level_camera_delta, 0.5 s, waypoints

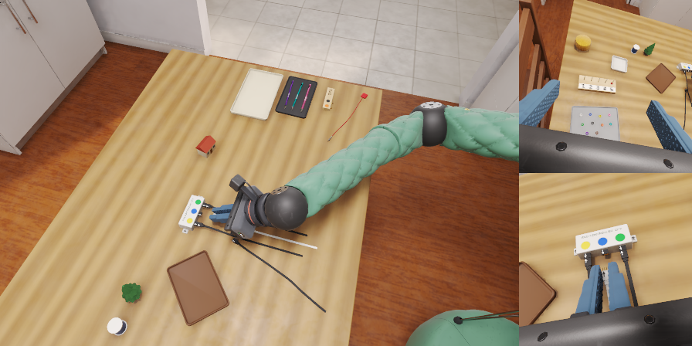R -103 727 352, -76 61 23, 29 0 96, 9. L -7 484 -202, -68 63 38, 41 -10 91, 110. Camera 769, 0 84 54, 100 0 0

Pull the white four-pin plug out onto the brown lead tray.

R509455495498500495491 L500500500
